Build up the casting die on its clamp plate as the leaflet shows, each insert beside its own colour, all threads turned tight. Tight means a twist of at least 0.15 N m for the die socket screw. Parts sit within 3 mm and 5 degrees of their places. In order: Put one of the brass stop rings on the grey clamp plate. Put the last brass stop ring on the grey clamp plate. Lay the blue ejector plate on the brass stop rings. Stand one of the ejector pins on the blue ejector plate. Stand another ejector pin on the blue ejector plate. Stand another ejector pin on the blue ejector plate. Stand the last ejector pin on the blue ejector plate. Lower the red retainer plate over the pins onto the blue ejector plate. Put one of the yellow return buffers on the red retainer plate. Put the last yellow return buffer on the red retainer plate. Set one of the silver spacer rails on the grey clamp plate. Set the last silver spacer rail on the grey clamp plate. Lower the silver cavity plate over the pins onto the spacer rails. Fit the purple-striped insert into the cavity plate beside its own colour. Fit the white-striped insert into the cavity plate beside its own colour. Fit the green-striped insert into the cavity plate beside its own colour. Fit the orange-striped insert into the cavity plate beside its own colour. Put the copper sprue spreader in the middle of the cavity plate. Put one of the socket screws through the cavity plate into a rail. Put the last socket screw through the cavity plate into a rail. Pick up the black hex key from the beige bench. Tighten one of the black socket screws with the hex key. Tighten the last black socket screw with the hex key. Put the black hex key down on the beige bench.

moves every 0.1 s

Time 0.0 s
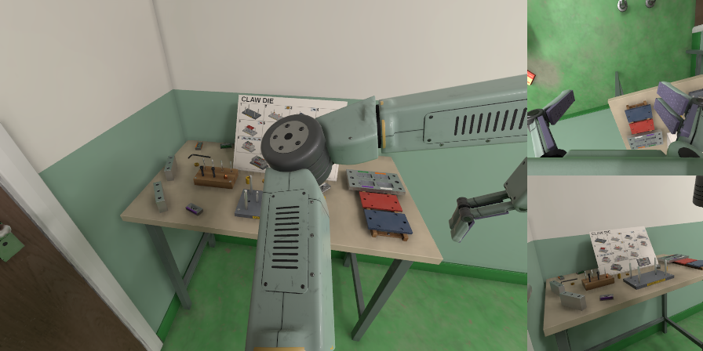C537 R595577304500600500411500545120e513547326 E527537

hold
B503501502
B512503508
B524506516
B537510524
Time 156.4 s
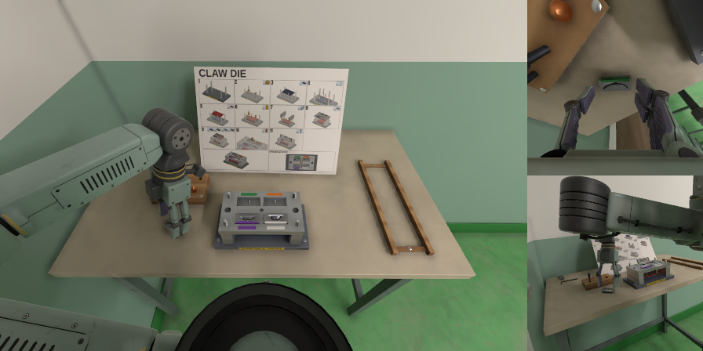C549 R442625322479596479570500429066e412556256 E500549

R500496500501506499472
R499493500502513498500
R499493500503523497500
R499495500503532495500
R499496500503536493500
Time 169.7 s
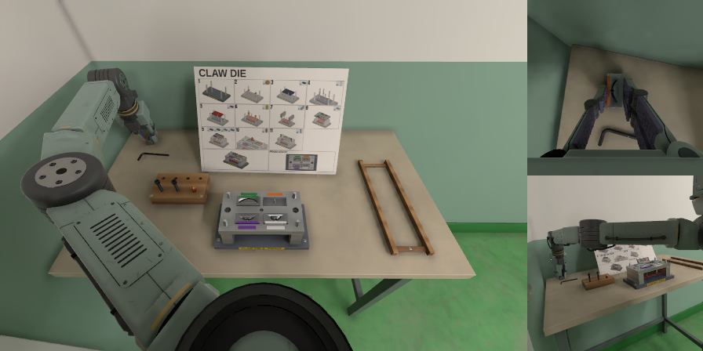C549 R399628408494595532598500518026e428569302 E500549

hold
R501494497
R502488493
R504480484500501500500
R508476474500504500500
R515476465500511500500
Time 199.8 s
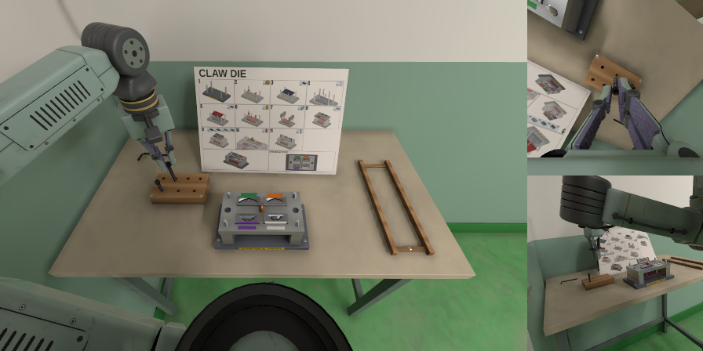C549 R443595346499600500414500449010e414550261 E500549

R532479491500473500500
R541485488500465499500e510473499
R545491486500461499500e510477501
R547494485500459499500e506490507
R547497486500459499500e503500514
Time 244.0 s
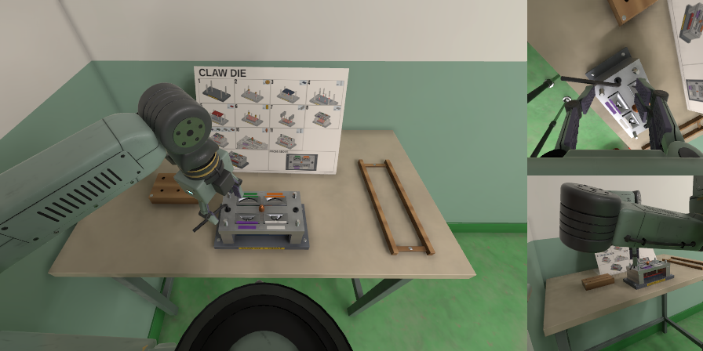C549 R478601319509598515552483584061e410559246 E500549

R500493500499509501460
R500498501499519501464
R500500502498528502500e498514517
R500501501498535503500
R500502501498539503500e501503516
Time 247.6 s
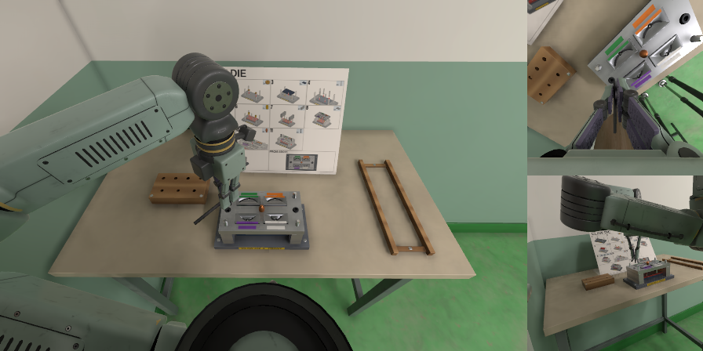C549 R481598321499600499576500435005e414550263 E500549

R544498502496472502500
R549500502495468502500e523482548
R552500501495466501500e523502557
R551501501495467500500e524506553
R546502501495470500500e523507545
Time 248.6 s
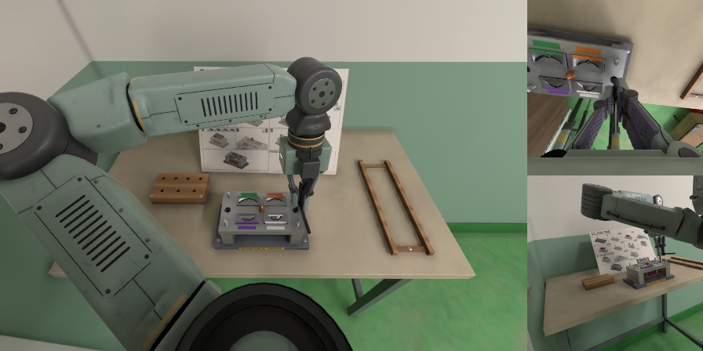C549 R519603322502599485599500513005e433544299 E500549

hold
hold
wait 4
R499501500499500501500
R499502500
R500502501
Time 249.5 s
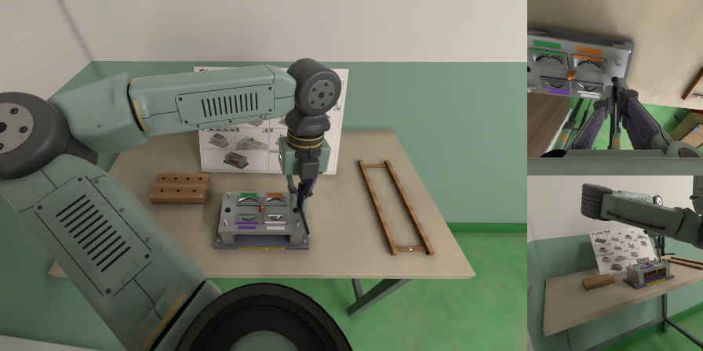C549 R518603322501599484599501513005e433544299 E500549

R500502500
R500502500
hold
R500501501
R500501501501500500500
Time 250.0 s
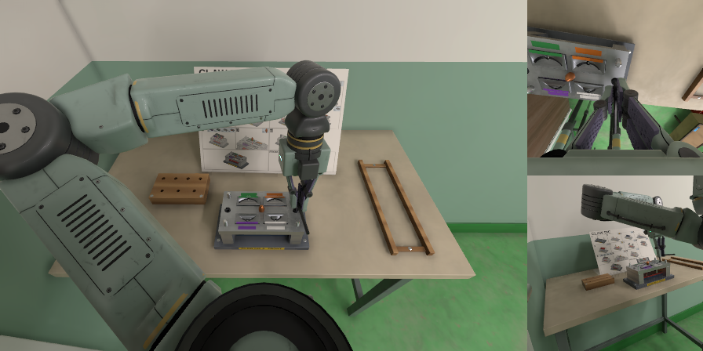C549 R518604322501599484599501513005e433544300 E500549

R500501501503500500500
R500501500506500500500e497502497
R500502498508500501500e496505497
R500502497508500501500e498506499
R500503497506500501500e497506500
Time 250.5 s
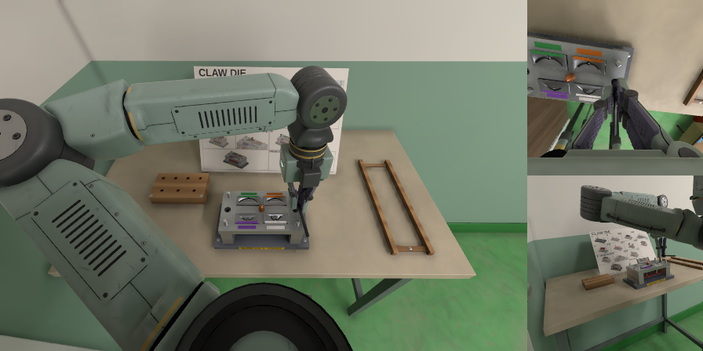C549 R518604321500600497599500513005e431546298 E500549

R500503498503500500500
R500503499501500500500
hold
R500502500
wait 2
R500502500499500500510
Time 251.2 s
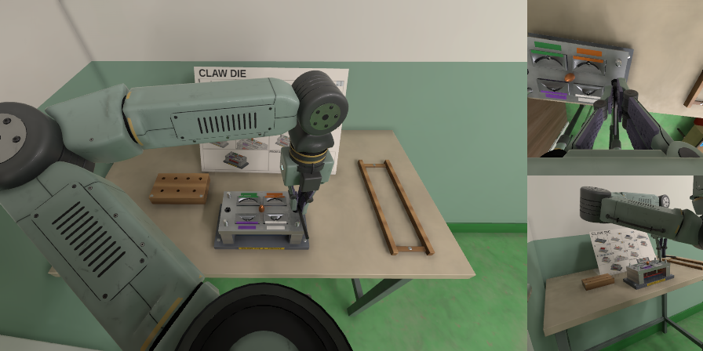C549 R519605321500600499599500513005e431546298 E500549

R500502500499500500509
hold
hold
hold
R500499500
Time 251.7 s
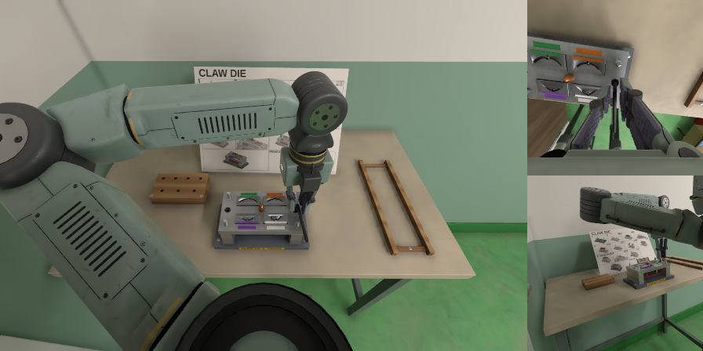C549 R518605321500600498599500513015e431547298 E500549

hold
hold
hold
R500491500500500500540
R500483499500502500540
R501484497501509500540
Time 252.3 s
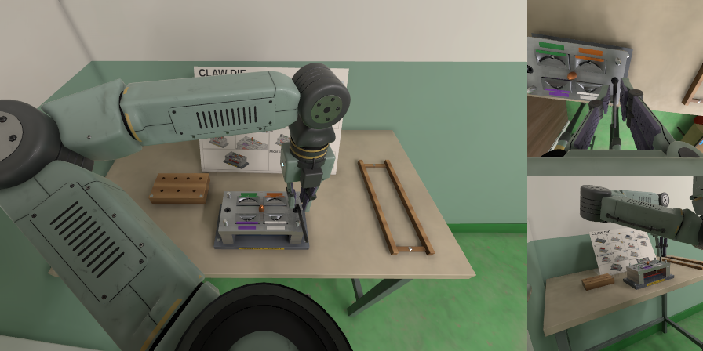C549 R518601321500600498599500512019e431545298 E500549

R501491495500518499540
R502495493499528498540
R503496491500536497540e497525509
R503498489500539497540
R503499489499540497532
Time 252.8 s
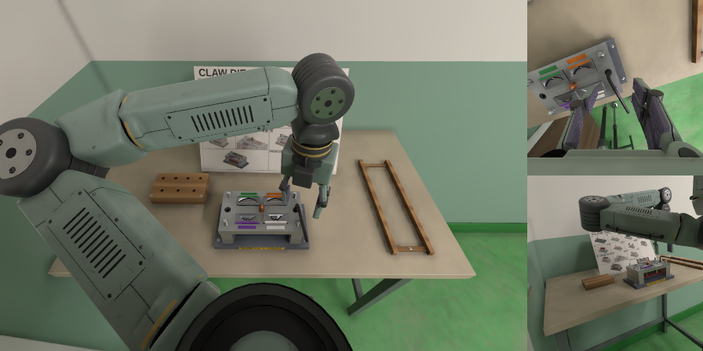C549 R520598316503600498591496458061e430554301 E500549

R502500489498540497500e502508504
R502501489498541498500e501501502
R502501488497542498500e504498503
R503501489497542498500e504493502
R503501489497541499500e506495506
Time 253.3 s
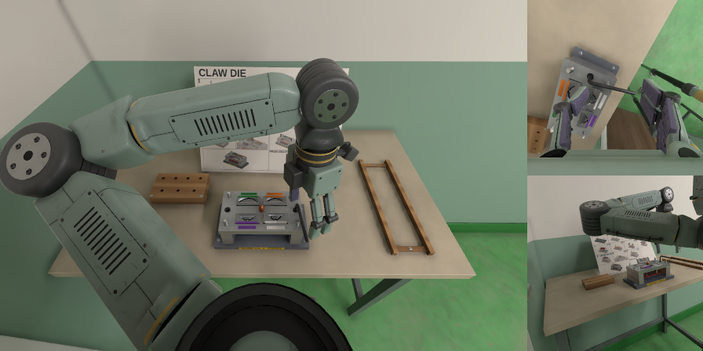C549 R521598310503599490534490407084e431555303 E500549

R502501489497540499500e509497508
R502502489497541499500e508495507
R502503489497540500500e510488506
R502504490497536501500e512493510
R502504492497530501500e510495509
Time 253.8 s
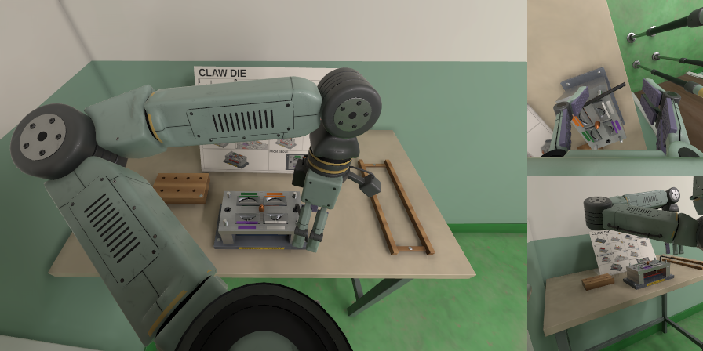C549 R522599304494599486462484409084e437552308 E500549

R501507495498521500500e506495504
R500508497499511500500e502495500
R500505498500504500500e501496499
hold
hold
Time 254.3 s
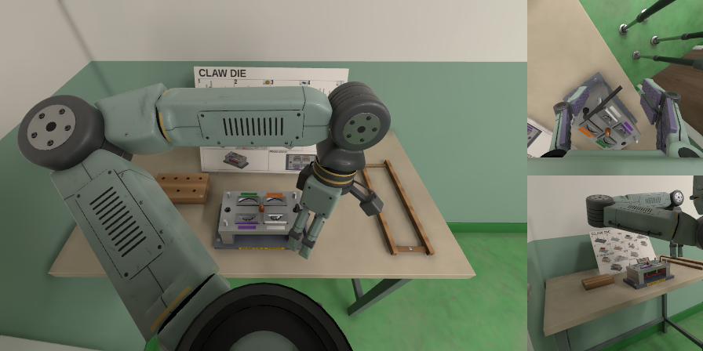C549 R522602303490598486444483419084e438550309 E500549

hold
R500500501500500500500
hold
R500500500
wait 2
R494502496
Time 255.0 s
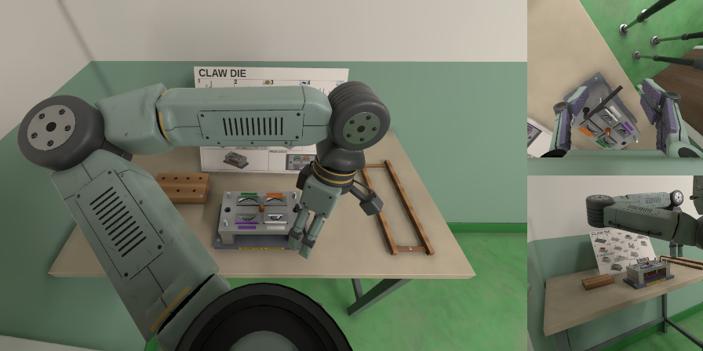C549 R522602303490598486444483419084e438550308 E500549

R488504492
R484503490
R481501491
R475501495e478503473
R470500500e476495463
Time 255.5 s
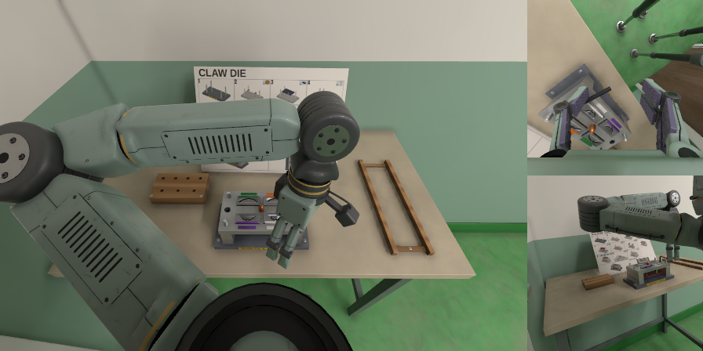C549 R511604299490599486444483419084e429553299 E500549

R468500508e476494460
R467500518e480493461
R472500532e490495477
R481500543
R499501547
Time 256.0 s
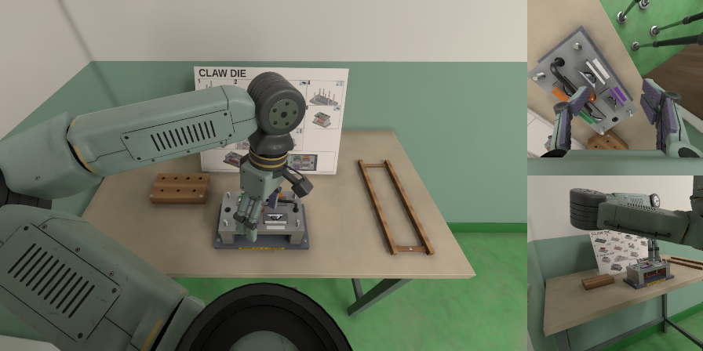C549 R498603312491598485444483419084e421551285 E500549

R516501546
R533500535
R545500522
R549500502
R548500485
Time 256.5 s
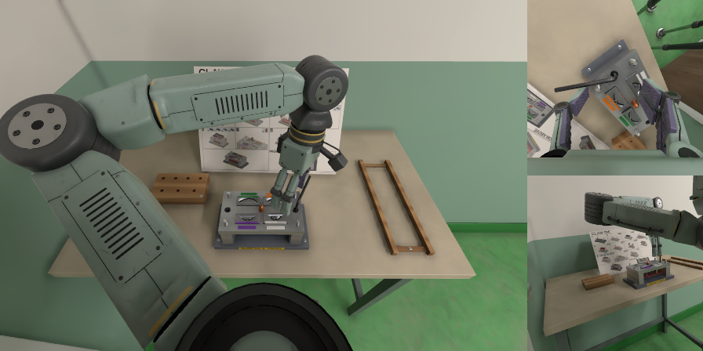C549 R517604325490598485444482419084e436548305 E500549

R536500469e521496519
R522500457e510500509
R503500452
R486500454
R470500465
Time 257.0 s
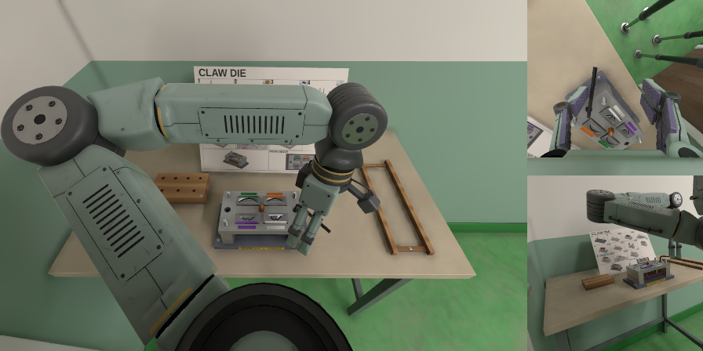C549 R521604303490599487444483419084e438546307 E500549

R458500477e460506455
R453500496e460511451
R454500513e469508453
R463500530e483499467
R477500542e497498492
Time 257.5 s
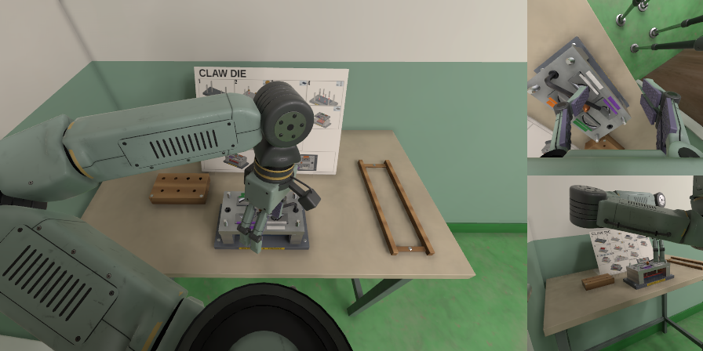C549 R499604308491599485444483419084e421550284 E500549

R496500547
R513501548
R530501538
R542500524
R549500506
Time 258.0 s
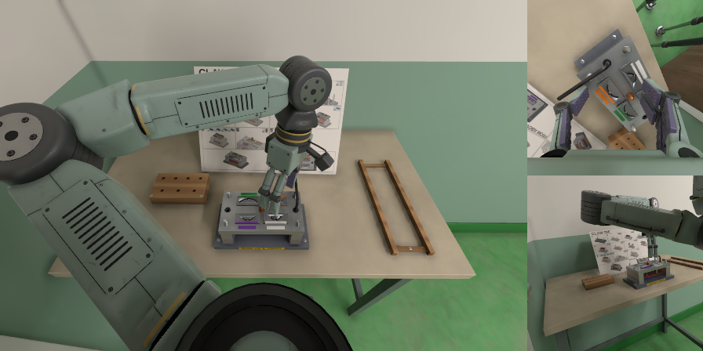C549 R512604327490598485444482419084e432548300 E500549

R547500488e529496531
R537500471e522498521
R524500459
R505500453
R489500453
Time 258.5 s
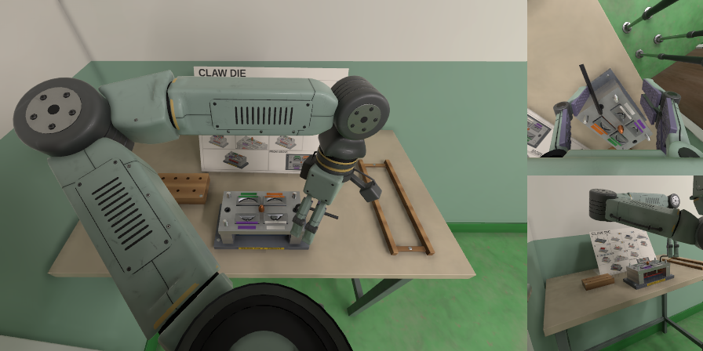C549 R524604308490599486444483419084e441545309 E500549

R471500463
R458500476e460508456
R452500493e459511449
R453500511
R463500529e480515473
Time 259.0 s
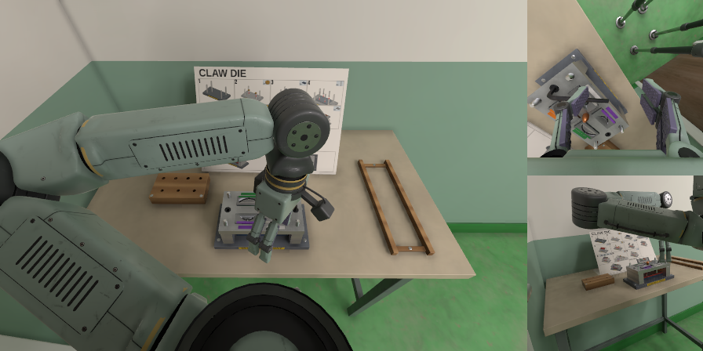C549 R502604303491599486444483419084e423550288 E500549

R474501541e495495486
R493501547e508485508
R510500547
R527500540
R540500528
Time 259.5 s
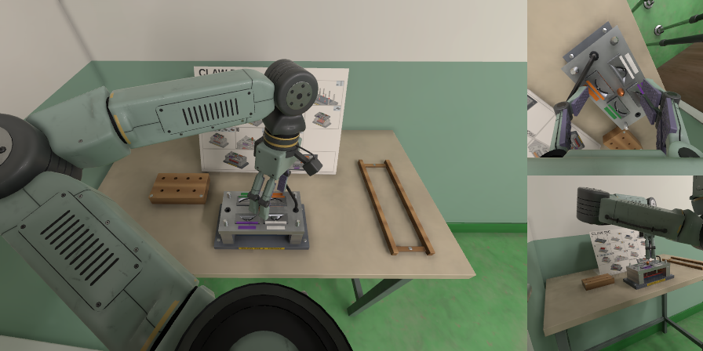C549 R506604325490598485444482419084e428548294 E500549

R547500508e532497540
R548500491e532499535
R540500473
R526500460
R507500454
